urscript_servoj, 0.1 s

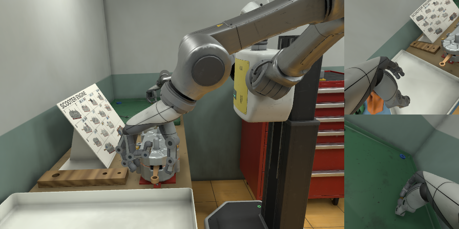R joints 18 83 -31 80 68 -42 34, 585 -745 791, 1 3 -100, 90 -43 0, 0, tips 18 40 122, 19 63 124, 7 47 74, -11 44 66. L joints 28 128 -43 111 137 -35 -24, 459 598 1002, 0 0 -100, -97 25 0, 58, tips 13 -14 134, 26 -88 135, 7 -88 135, -11 -44 71. Torso joints 613. Base. Camera 405 1033 1243, 2 -96 -30, -100 -1 -4
servoj([0.3157, 1.4560, -0.5381, 1.3890, 1.1871, -0.7362, 0.5971]) # right
rq_move(255) # right
set_thumb([0.018, 0.040, 0.122]) # right
set_index([0.019, 0.063, 0.124]) # right
set_middle([0.007, 0.047, 0.074]) # right
set_ring([-0.011, 0.044, 0.066]) # right
servoj([0.4879, 2.2405, -0.7573, 1.9419, 2.3829, -0.6056, -0.4212]) # left
rq_move(112) # left
set_thumb([0.013, -0.014, 0.134]) # left
set_index([0.026, -0.088, 0.135]) # left
set_middle([0.007, -0.088, 0.135]) # left
set_ring([-0.011, -0.044, 0.071]) # left
set_torso([0.613])
set_base([0.000, 0.000, 0.0000])

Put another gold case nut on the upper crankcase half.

servoj([0.3173, 1.4587, -0.5372, 1.3918, 1.1890, -0.7401, 0.5978]) # right
set_thumb([0.019, 0.045, 0.120]) # right
set_index([0.020, 0.058, 0.121]) # right
set_middle([0.007, 0.047, 0.071]) # right
set_ring([-0.011, 0.045, 0.063]) # right
rq_move(111) # left
set_thumb([0.013, -0.013, 0.133]) # left
set_middle([0.007, -0.089, 0.135]) # left
